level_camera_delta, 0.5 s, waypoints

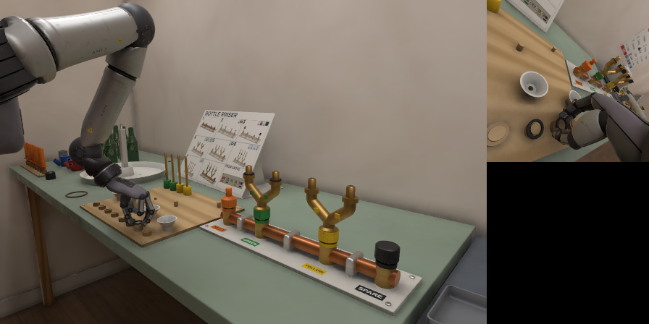R -258 294 744, 3 100 0, 100 -3 0, 18, tips 13 23 105, 20 53 106, 6 54 105, -8 34 50. Base. Camera 318, 0 20 98, 100 1 0

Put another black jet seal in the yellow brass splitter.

R535431496500500500485t501509498i499495498m500497499r500501499 B500500500
